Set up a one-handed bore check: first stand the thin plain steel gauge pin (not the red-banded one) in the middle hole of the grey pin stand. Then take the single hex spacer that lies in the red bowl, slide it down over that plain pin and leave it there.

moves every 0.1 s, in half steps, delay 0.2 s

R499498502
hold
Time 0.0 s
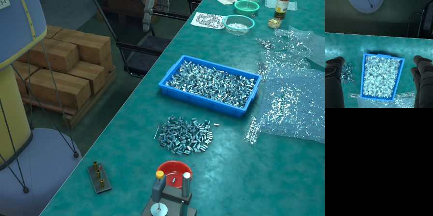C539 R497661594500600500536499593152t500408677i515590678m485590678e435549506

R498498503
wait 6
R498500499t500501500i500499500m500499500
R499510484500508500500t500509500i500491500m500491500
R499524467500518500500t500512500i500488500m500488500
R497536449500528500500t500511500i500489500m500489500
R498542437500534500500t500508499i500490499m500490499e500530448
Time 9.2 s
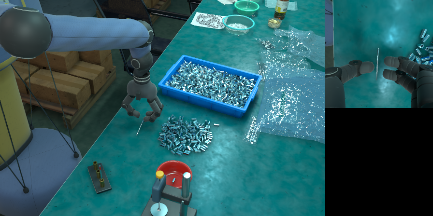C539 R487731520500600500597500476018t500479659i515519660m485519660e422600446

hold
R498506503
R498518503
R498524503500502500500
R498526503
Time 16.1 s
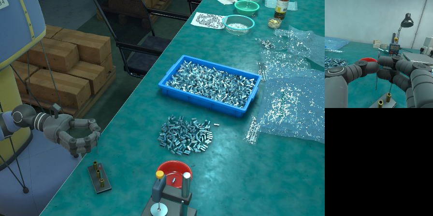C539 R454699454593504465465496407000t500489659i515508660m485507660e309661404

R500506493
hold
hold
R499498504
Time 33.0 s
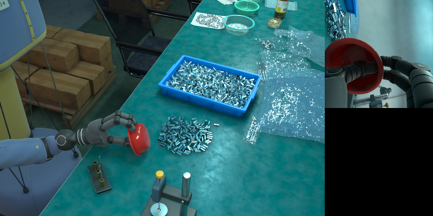C539 R484712484596472498472404500000t500488658i515506660m485508660e347678412

R502492501501500506500
R504480501500500514500
R512474501500500524500
R518478498501500533500
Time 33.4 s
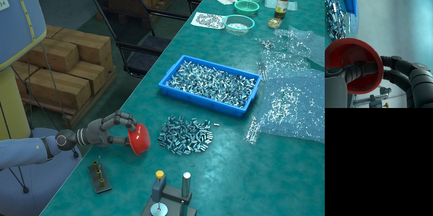C539 R484711483596473498473404500000t500488658i515506660m485508660e346678412

R525484493501500540500
R527490490500498542500
R528494488500498542500
R529496486501498540500e488406475
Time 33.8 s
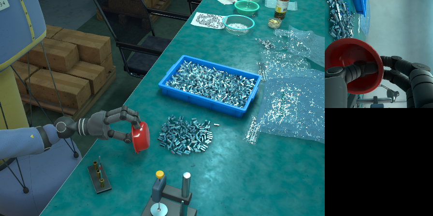C539 R488708482600494497494400500000t500488658i515506660m485508660e343666407

R529496486501498540500
R528500485501498540500
R526500484501498537500
R527502482501498537500
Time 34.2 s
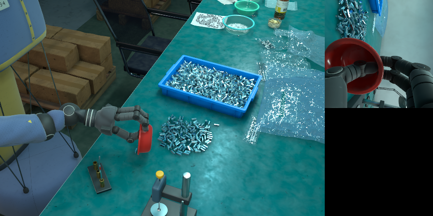C539 R495708479598522498522402500000t500488658i515506660m485508660e342649402

R531504480502500538500
R532506479501500540500
R533508477499500543500e572434512
R536504474501500544500e583430514
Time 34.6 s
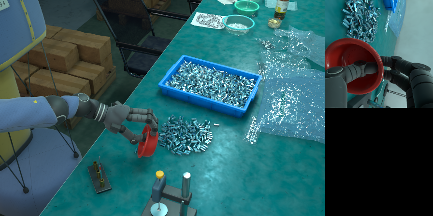C539 R501710475589545498545411499000t500488658i515506660m485508660e346635401

R537504475501500544500
R536506474501500544500
R536508474501500544500
R536512474501500544500
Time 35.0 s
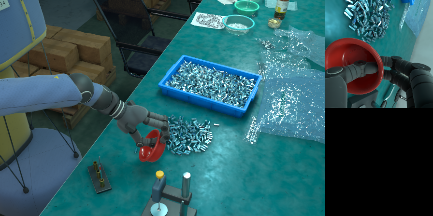C539 R508712469573568499568427498000t500488658i515506660m485508660e361623405

R534514475501500544500e608464549
R534516475499500543500e610468555
R533518474499500543500e608472561
R531520473500500542500
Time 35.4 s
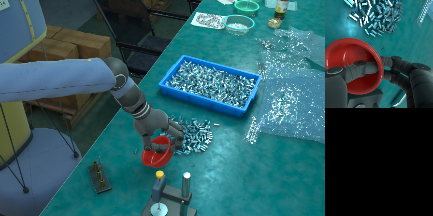C539 R515716463549587499587451498000t500488658i515506660m485508660e380614412

R530520475500500542500
R529524476500500542500
R528528478500500542500
R525530478500498539500
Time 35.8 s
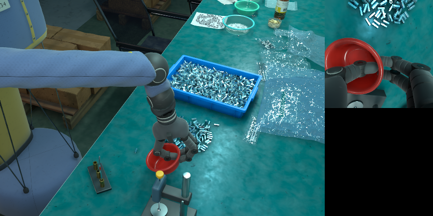C539 R521720456522598500598478497000t500488658i515506660m485508660e401610426

R521532481499498533500
R518536485497498525500e598530608
R516540487e567526582
R511538491498500503500e540524550
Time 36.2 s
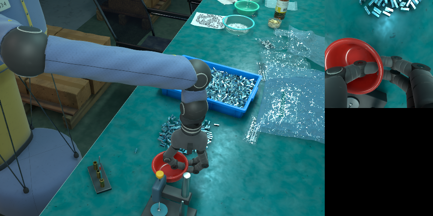C539 R526727451494600501600506497000t500488658i515506660m485508660e424613447

R502530494
R500514500
R497514505
Rt500503499i500497499m500497499
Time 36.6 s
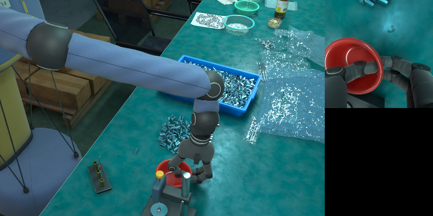C539 R528734448489599501599511497000t500488658i515506660m485508660e433615457

R498498503500498500500t500501500i500499500m500499500
Rt500498500i500501500m500502500
Rt500497500i500503500m500503500
R499498502t500496499i500504499m500504499
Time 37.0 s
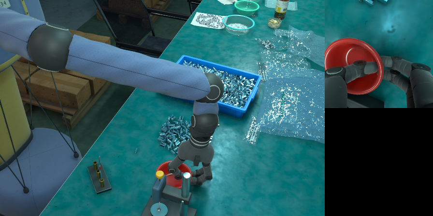C539 R528736448489599500599511498000t500487659i515507660m485508660e433616457

Rt500492501i500512500m500509500
Rt500489501i500515500m500513500
Rt500493500
hold
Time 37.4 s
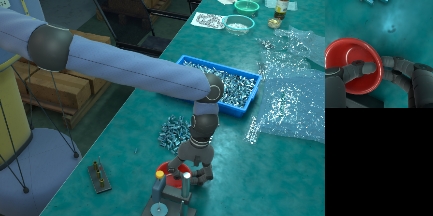C539 R528736448488599500599512498007t500482658i515511660m485512659e433617457

hold
hold
hold
hold
hold
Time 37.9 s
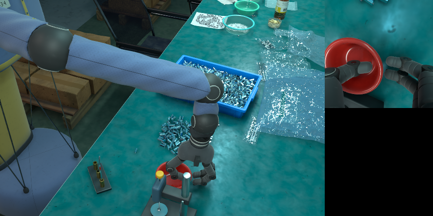C539 R528736448489599500599511498026t500475658i515524660m485523660e433617457

hold
R503482502t500499500i500501500m500501500
R509464504
R511444508500502500500e516466526
R500436514e504452512
R470448533500504497500
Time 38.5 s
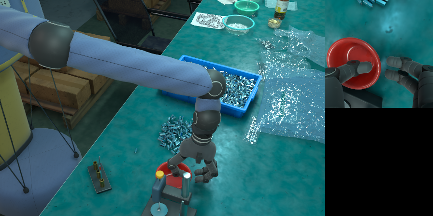C539 R530732449489599500599511498027t500475658i515524660m485524660e434615458

R438470550499508494500t500501500i500499500m500499500
R420484559499508494500i500499499
R414488567501510496500t500504499i500497499m500498499e433484431
R409492573501510496500t500501500i500499500m500499500e434490437
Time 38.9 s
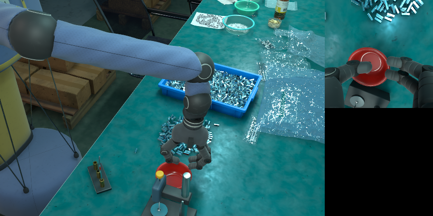C539 R522723456492600499599508494027t500475658i515524660m485524660e426604450

R408492575501510496500t500503499i500497499m500497499e435500440
R408494572502510494500t500498500i500500501m500501500e441498449
R409498570502510494500t500501500i500498500m500499500e451474466
R412510566502510497500t500499501i500500501m500501501e462486474
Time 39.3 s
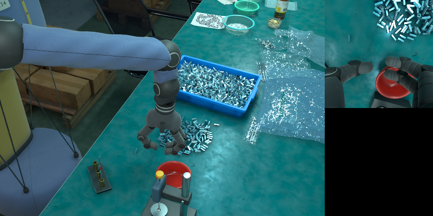C539 R503721470497600499599503487022t500477658i515522660m485522659e411601435

R421522560501508498500t500502500i500498499m500498500e471510475
R444536541503504500500t500505498i500496498m500496499e482528480
R471542524t500501500i500499500m500499500e499526494
R489532509t500499501e502526497
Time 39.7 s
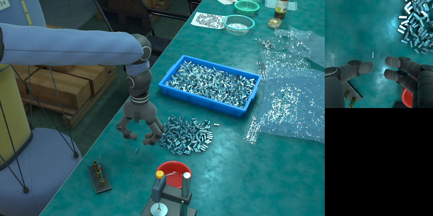C539 R486725482500600499598499481021t500477658i515521660m485522660e402598428

R497514505e503514500
Re500510497
Ri500501500
hold
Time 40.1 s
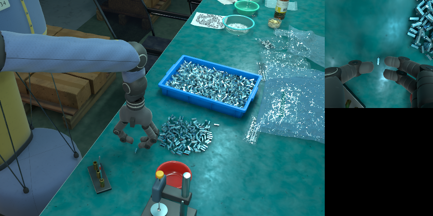C539 R484731484500600500598500480020t500478659i515520660m485521660e402601427

hold
R499502502
R497510500
R497516498
R498520496498498499500
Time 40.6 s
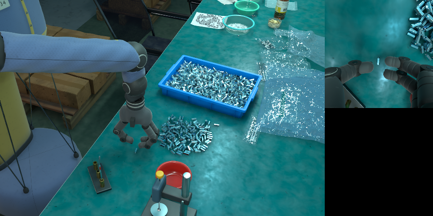C539 R484731484500600500598500481021t500478659i515521660m485521660e402602427

R497520498
R497520500
R500518500e505510503
R499516502
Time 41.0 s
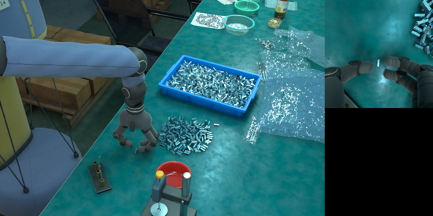C539 R483735483500600500598500481021t500478659i515521660m485521660e402605427

R499512502
R499508502
R499504502
hold
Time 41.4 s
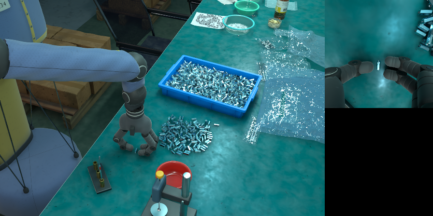C539 R483739483500600500598500481021t500478659i515521660m485521660e403606427

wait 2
Rt500504500i500496500m500496500
Rt500505500
Ri500496500m500496500
Rt500504500i500496500m500496500
Ri500496500m500496500
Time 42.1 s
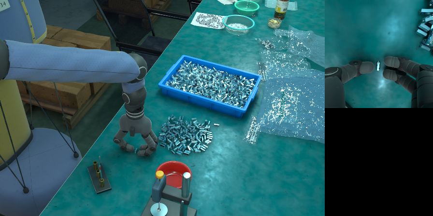C539 R484740483500600500598500481016t500480658i515519660m485519660e403607427

Rt500503500i500496500m500496500
Rt500503500i500496500m500496500
Rt500504501i500496501m500496501
Ri500496501m500496501
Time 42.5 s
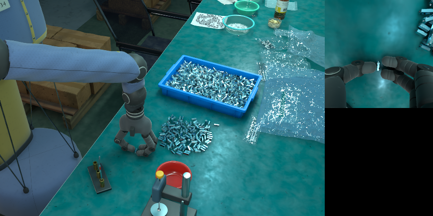C539 R484740483500600500598500481008t500483658i515515659m485514659e403607427

Rt500504500i500496500m500496500
Rt500504500i500495500m500495500
Rt500500499i500499499m500499499
Rt500502498i500499499m500498499
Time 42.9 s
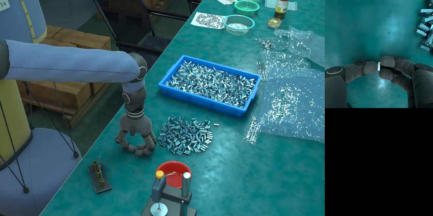C539 R484740483500600500598500481001t500487659i515511660m485510660e403607427

Ri500499498m500498498
R498498503t500503498i500498499
R498492503t500503499
R498484503
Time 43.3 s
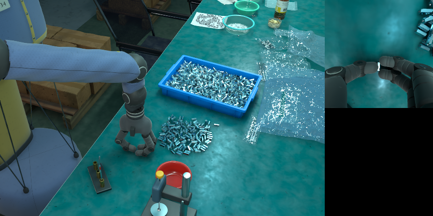C539 R484740483500600500598499481000t500487658i515510660m485510660e403607427

R499478502
R499476502
R499476502
R499476502
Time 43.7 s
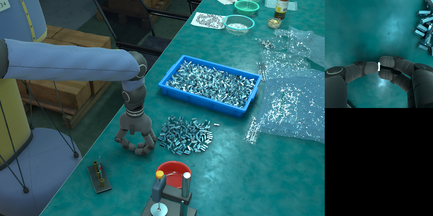C539 R483737483500600500598500481000t500488658i515510660m485510660e402605427

hold
hold
hold
R500496503
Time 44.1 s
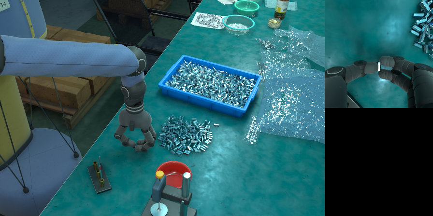C539 R483734483500600500598500481000t500488658i515510660m485510660e401604427

hold
hold
R496482502503504495500t500501499
R496466499505510489500t500501500m500498499
R489462495508516481500i500498499e435498457
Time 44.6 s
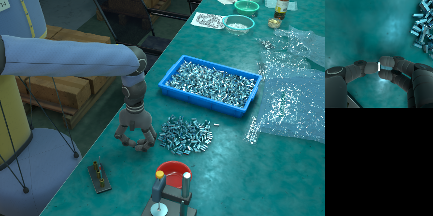C539 R484733483501600500598499481000t500488658i515510660m485510660e402604427

R486466492510520475500t500501500e418502450
R482468490512524472500i500499500e403514444
R482470487512524472500
R480472486513524470500
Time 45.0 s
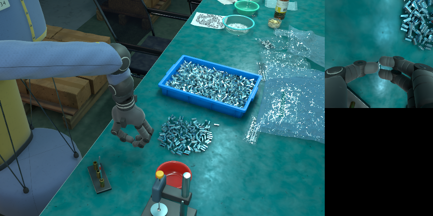C539 R482726481515599505594487469000t500487659i515510660m485510660e389602419

R478474487513524470500
R477474484513524470500
R477476484513524470500
R475480483513524470500t500501500
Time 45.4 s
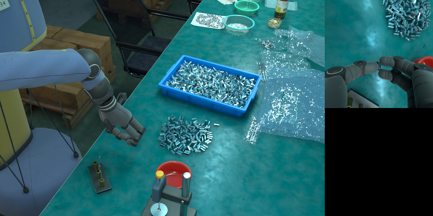C539 R478720478537592509582472451000t500487659i515510660m485510660e368607408

R475480483513524470500
R475478483513524470500
R475480483511524471500
R477480484512524469500e399536488
